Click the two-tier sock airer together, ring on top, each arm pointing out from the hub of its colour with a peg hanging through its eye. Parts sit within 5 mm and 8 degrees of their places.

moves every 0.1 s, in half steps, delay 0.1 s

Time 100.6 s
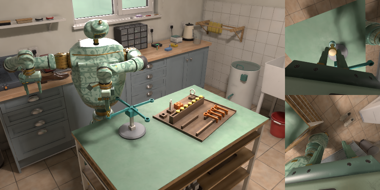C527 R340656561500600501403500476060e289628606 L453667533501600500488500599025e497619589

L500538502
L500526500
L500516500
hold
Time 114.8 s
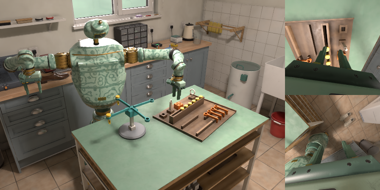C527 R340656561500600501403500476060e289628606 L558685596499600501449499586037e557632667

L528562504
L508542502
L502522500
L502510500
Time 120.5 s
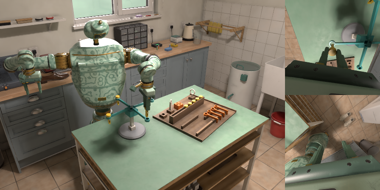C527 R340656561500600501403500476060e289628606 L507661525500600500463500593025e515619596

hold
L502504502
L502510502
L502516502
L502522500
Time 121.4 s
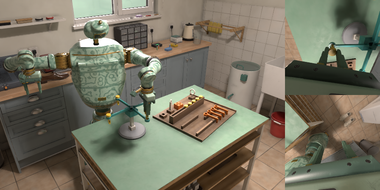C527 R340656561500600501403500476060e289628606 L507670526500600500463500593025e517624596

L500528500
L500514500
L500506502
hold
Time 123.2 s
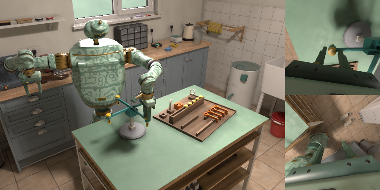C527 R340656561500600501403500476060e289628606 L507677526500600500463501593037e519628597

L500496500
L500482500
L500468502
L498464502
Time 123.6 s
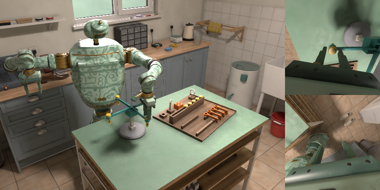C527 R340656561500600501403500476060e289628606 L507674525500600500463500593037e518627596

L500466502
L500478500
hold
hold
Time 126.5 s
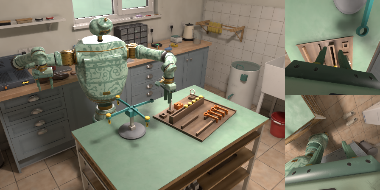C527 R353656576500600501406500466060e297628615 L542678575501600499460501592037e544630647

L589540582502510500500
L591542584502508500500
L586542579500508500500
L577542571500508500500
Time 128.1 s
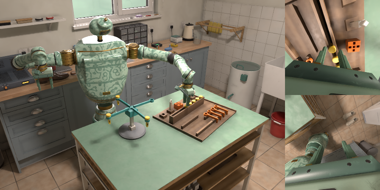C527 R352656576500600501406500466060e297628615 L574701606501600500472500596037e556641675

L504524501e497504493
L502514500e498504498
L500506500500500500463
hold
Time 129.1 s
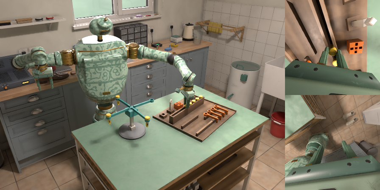C527 R353656576500600501406500466060e297628615 L575704606500600501472499596025e556642674

L498434500
L492428498
L483426494500502500500
L451426480500504500500
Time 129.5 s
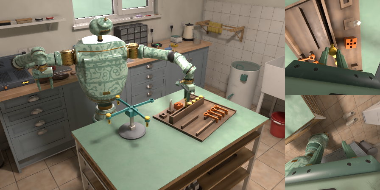C527 R353656576500600501406500466060e297628615 L574691606500600500472500596025e556637675

L417430466500506500500
L397436456502508500500
L391444455502508500500e484464448
L389446454500508500500
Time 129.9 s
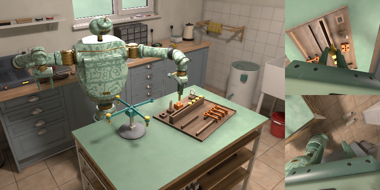C527 R352656576500600501406500466060e297628615 L558675599501600500476500597025e555631669

L387444454500510502500
L385444453500510502500
L391448455500508500500
L402456459500508500500
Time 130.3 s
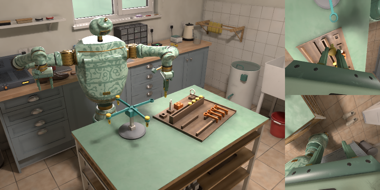C527 R353656576500600501406500466060e297628615 L534663588501600500482500598025e549623657

L417468466500506502500
L445492478500504502500
L471516490
L490522498
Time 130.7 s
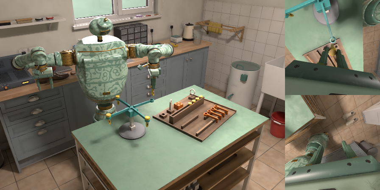C527 R352656576500600501406500466060e297628615 L516657581501600500487500599025e541617646

L498516500
L500508500
L500504502
L500502502
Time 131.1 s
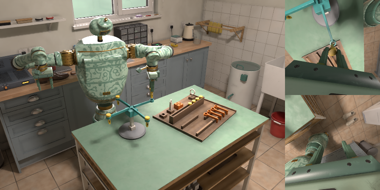C527 R353656576500600501406500466060e297628615 L515661580500600500487500599025e541619645

hold
L500500500
hold
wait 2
L501506504
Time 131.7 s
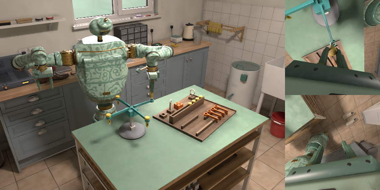C527 R352656576500600501406500466060e297628615 L515661580500600500487500599025e541620645

L501512504498500500500
L500516502
L500522502
L500534502
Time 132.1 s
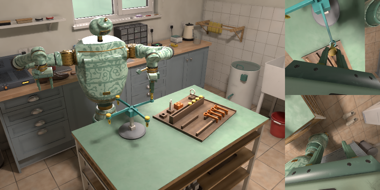C527 R352656576500600501406500466060e297628615 L515664580500600499487501599025e542621646

L500542500
L500542500
L500538502
L500526502
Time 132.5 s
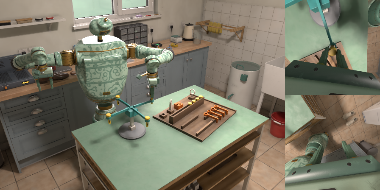C527 R353656576500600501406500466060e297628615 L515672580500600500487500599025e543626646

L500516500
hold
hold
hold
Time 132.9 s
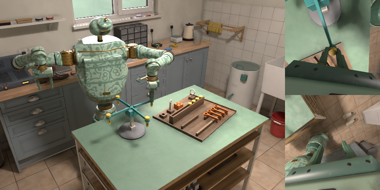C527 R352656576500600501406500466060e297628615 L515677580501600499487501599025e543629646

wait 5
L500502502
L499504504
hold
L500500500500500500512
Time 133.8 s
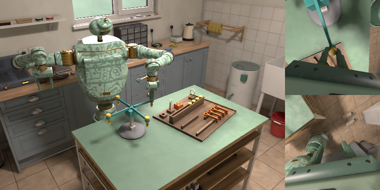C527 R352656576500600501406500466060e297628615 L515677581501600499487501599025e543629646

hold
hold
hold
L500496502
L500484502
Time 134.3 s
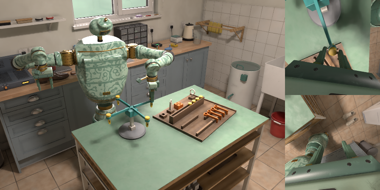C527 R352656576500600501406500466060e297628615 L515677580501600500487501599037e543629646

L503472505500498500495
L517468516500492500500
L535476530500482500500
L557500551500468500500
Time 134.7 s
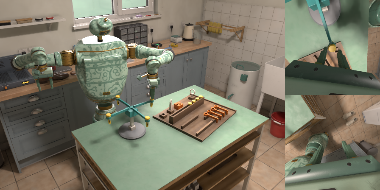C527 R352656576500600501406500466060e297628615 L516672582501600499484501599032e544626648

L574524567502458500500
L586538577502452500500
L587544580502450500500
L584546577502450500500
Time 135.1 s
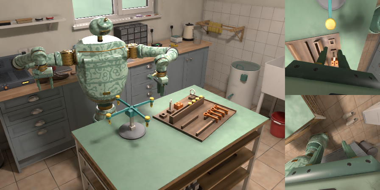C527 R353656576500600501406500466060e297628615 L531676596501600500456500590032e553628664

L577546569500454500500
L553546548500470500500
L528542524502486500500
L511530508502494500500
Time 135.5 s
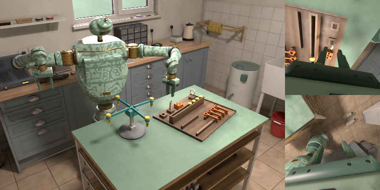C527 R353656576500600501406500466060e297628615 L547687610500600500430500571032e558632681

L502518502
L500510502
L500504502
L500502500
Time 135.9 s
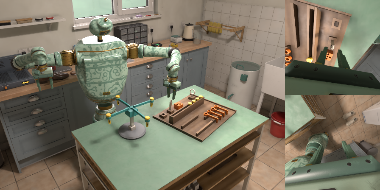C527 R352656576500600501406500466060e297628615 L549692611500600501428499569032e558634682

hold
L500500500
hold
hold
L498508500
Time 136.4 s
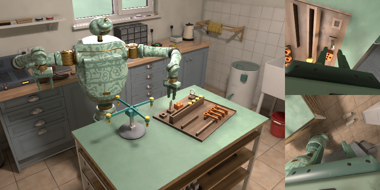C527 R353656576500600501406500466060e297628615 L549692611500600501428499569032e558634682

L498518500498500500500
L498534500
L500546500500502498500
L500552500
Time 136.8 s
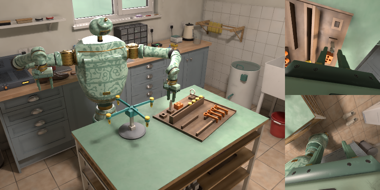C527 R352656576500600501406500466060e297628615 L548698611500600500428500569032e558636682

L500550500498500500500
L500542500
L500530500
L500516500
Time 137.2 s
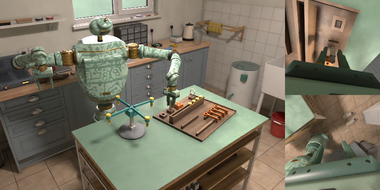C527 R353656576500600501406500466060e297628615 L548708611501600500428500570032e557639681

L500504500500500500468
hold
hold
hold
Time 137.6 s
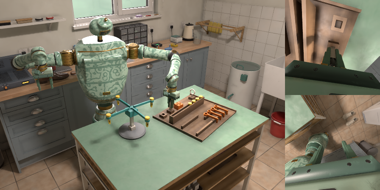C527 R352656576500600501406500466060e297628615 L548710611501600500428500570013e557640680

L500496502
L500484502
L500468500
L496446499
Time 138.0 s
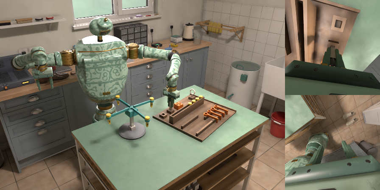C527 R353656576500600501406500466060e297628615 L548708611501600500428500570013e557640681

L488426498
L464414488500502500500
L436410476502504500500
L409424467502506500500e489462445
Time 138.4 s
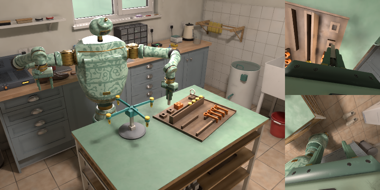C527 R353656576500600501406500466060e297628615 L543691609501600499429501570013e557635680

L393440457500506500500
L392448451500506500500
L393450443502506502500
L397450433500506502500
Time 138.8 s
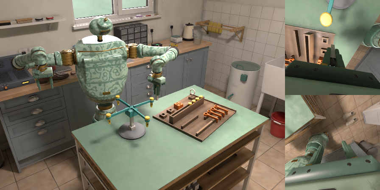C527 R352656576500600501406500466060e297628615 L520677599501600500432501573013e553627665

L405450427500506502500
L412450422500506502500
L418450413498506500500
L426452407498506500500
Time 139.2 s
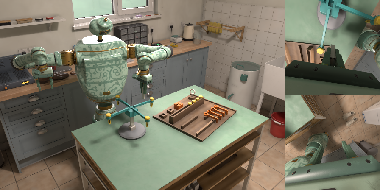C527 R353656576500600501406500466060e297628615 L500666582500600501435499576013e540619644

L432454404498506502500
L445474413496506501500
L456496427496504499500
L475522454
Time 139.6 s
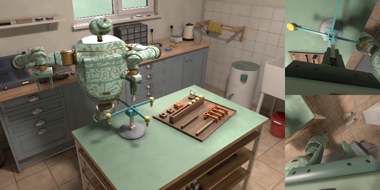C527 R352656576500600501406500466060e297628615 L486659562500600501439499579013e519614627

L488540477
L500534492
L502520500
L502508502
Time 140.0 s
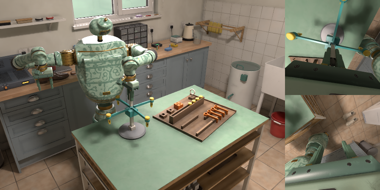C527 R353656576500600501406500466060e297628615 L483666557500600500439500579013e512619622

L502506502500502500500
hold
L500502500
L500500500
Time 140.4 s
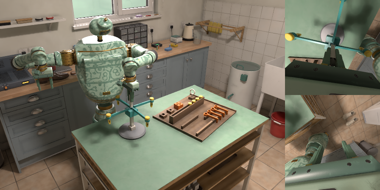C527 R352656576500600501406500466060e297628615 L483667557500600500440501580013e513620622

hold
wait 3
L502498502
hold
hold
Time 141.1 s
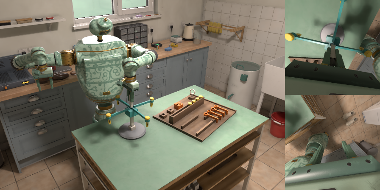C527 R352656576500600501406500466060e297628615 L484667557500600500440501580013e513620622

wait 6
L500504498
L501508496
L500510498
L500508500
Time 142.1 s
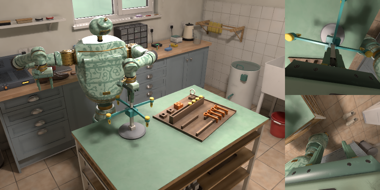C527 R352656576500600501406500466060e297628615 L484668556500600500440500580013e513620622

L500508502
L500508502
L500510500
L500512500
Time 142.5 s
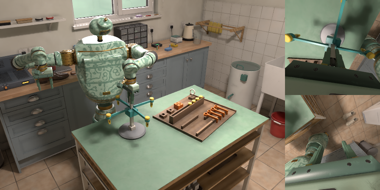C527 R352656576500600501406500466060e297628615 L484670556500600500440501580013e513622622

L500508502
hold
hold
L500508500
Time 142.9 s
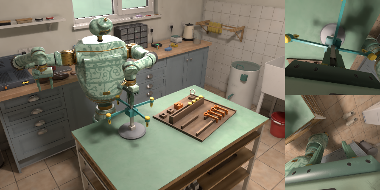C527 R352656576500600501406500466060e297628615 L484672556500600500440501580013e513623622

L500516500
L500520502
L502522502
L502528500
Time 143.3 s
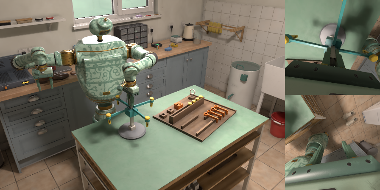C527 R352656576500600501406500466060e297628615 L483674556500600499440501580013e514624622

L502532500
L502534500
hold
L502524500
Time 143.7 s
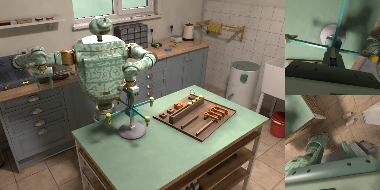C527 R352656576500600501406500466060e297628615 L483674556500600499440501580013e513624622

L502512500
L502500500
L502492502
L502490502
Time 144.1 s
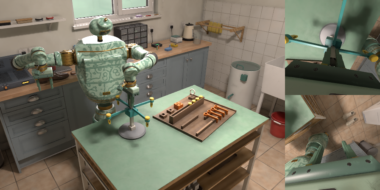C527 R352656576500600501406500466060e297628615 L484674556500600500440500580013e513624622

L500488502
hold
hold
L500488502500500500519
hold
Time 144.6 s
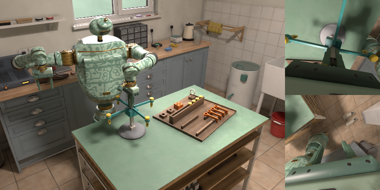C527 R353656576500600501406500466060e297628615 L484674556500600500440500580013e514624622

hold
hold
L502496500
L502480500
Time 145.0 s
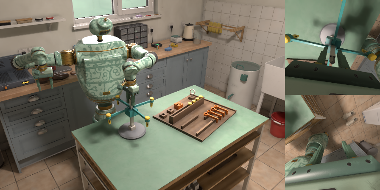C527 R352656576500600501406500466060e297628615 L484672556500600500440500580032e513623622

L500458502
L500442502
L503436505
L508440510
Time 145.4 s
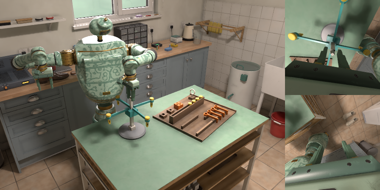C527 R352656576500600501406500466060e297628615 L484662556500600500440500580032e512619622

L526462524500500500534
L550492543
L574520558
L588542569
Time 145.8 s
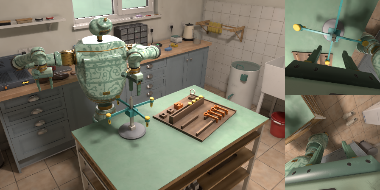C527 R352656576500600501406500466060e297628615 L492656563500600499440501580066e519614626

L590554576
L590556578
L592556579
L594556579
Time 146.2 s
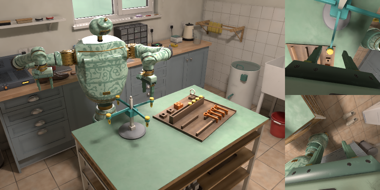C527 R352656576500600501406500466060e297628615 L511668580500600499440501580066e539621642

L592556577
L592558577
L592556579
L590556578
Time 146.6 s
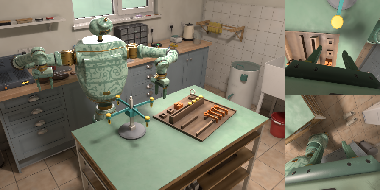C527 R352656576500600501406500466060e297628615 L532681597500600499440500580066e553630662

L590556576
L590554576
L589554574500498498500
L585554571
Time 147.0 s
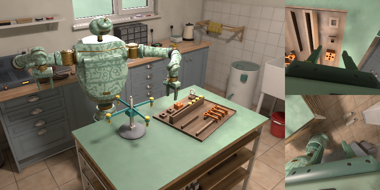C527 R353656576500600501406500466060e297628615 L552693614500600500440500580066e558636683

L566552557
L540550535
L519542516
L505524503
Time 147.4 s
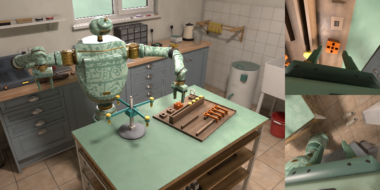C527 R353656576500600501406500466060e297628615 L564705624500600500439500579066e558638695

L500512500
L500506500
L500504502
L498502502
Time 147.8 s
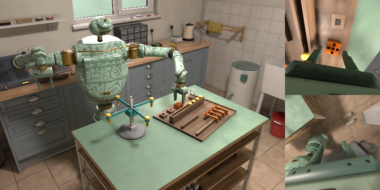C527 R352656576500600501406500466060e297628615 L565707625500600500439500579066e558638695

hold
L500500500
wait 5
L498500500
hold
hold
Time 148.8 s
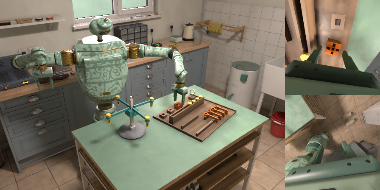C527 R353656576500600501406500466060e297628615 L564708624501600500439500579066e558639694

hold
L498506502
L498516502500502500500
L498528502
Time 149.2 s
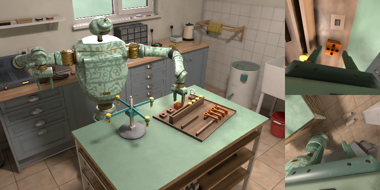C527 R352656576500600501406500466060e297628615 L564709625500600500439500579066e558639694

L498536502
L498534500
L500524500
L500514502
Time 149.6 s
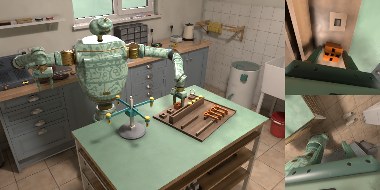C527 R353656576500600501406500466060e297628615 L564716624500600500440500580066e558641693

L500506500500500500460
L500500500500500500460
L500498500500500500460
L500498500500500500490
